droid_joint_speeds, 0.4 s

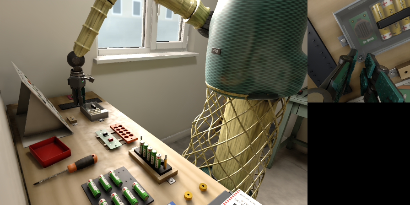R joints 117 11 -1 88 -8 -28 25, 804 -344 59, 1 0 -100, 47 88 0, 18. Torso joints 748. Base. Camera 872 729 484, -41 -83 -38, -91 42 6

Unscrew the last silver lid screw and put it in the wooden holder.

[-0.01, -0.29, -0.35, 0.06, 0.96, 0.02, 1.51, 0.84, 0.000, 0.000, 0.000, 0.000]
